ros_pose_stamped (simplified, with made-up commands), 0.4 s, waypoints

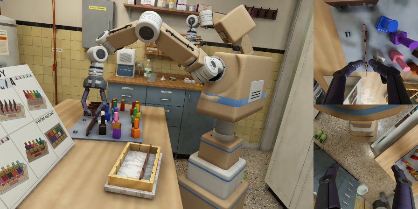R 279 50 1140, 0 0 -100, 0 100 0, 126, tips 0 -74 146, 0 74 147. L 306 644 935, -15 15 -98, -68 -73 0, 12, tips 0 15 146, 0 -14 146. Base. Camera -418 1071 1223, 64 -72 -27, -73 -68 10
right_pose: {position: {x: 0.2791, y: 0.0502, z: 1.1398}, orientation: {x: 0.000, y: -1.000, z: 0.001, w: 0.001}}
right_gripper: {position: 0.1261}
right_thumb: {thumb_x: 0.0000, thumb_y: -0.0744, thumb_z: 0.1461}
right_index: {index_x: 0.0000, index_y: 0.0736, index_z: 0.1467}
left_pose: {position: {x: 0.3064, y: 0.6440, z: 0.9352}, orientation: {x: -0.925, y: 0.364, z: 0.098, w: 0.041}}
left_gripper: {position: 0.0119}
left_thumb: {thumb_x: 0.0000, thumb_y: 0.0149, thumb_z: 0.1464}
left_index: {index_x: 0.0000, index_y: -0.0136, index_z: 0.1461}
base: {forward: 0.0000, left: 0.0000, turn_left: 0.000}

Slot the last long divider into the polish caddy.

right_pose: {position: {x: 0.2791, y: 0.0503, z: 1.1397}, orientation: {x: 0.000, y: -1.000, z: 0.001, w: 0.001}}
left_pose: {position: {x: 0.3057, y: 0.6435, z: 0.9049}, orientation: {x: -0.925, y: 0.364, z: 0.098, w: 0.040}}
left_gripper: {position: 0.0116}
left_index: {index_x: 0.0000, index_y: -0.0132, index_z: 0.1461}
